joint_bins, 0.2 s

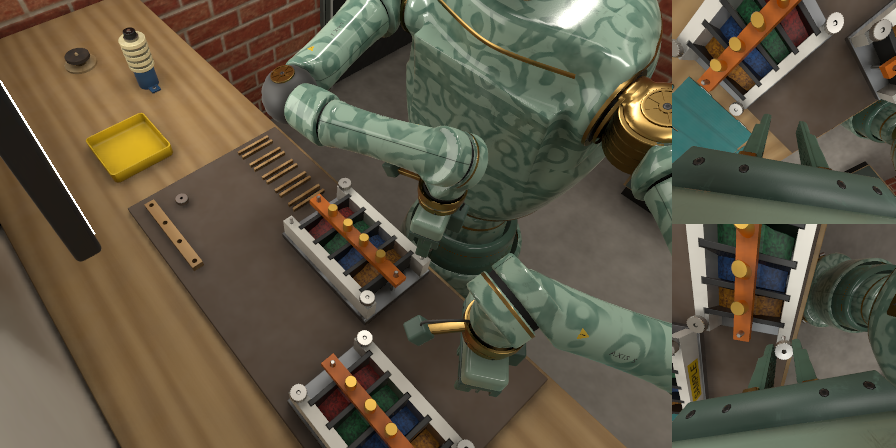R joints 92 -5 -83 103 -141 124 130, 337 95 917, 0 0 -100, -91 -41 0, 23. L joints 85 57 -64 114 136 -132 -130, 465 281 955, 0 0 -100, -79 -61 0, 36. Torso joints 253. Base. Camera 737 325 1597, -37 -43 -82, -76 65 1

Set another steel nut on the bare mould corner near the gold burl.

125 129 126 128 126 126 129 40 128 128 128 128 128 128 128 84 128 128 128 128
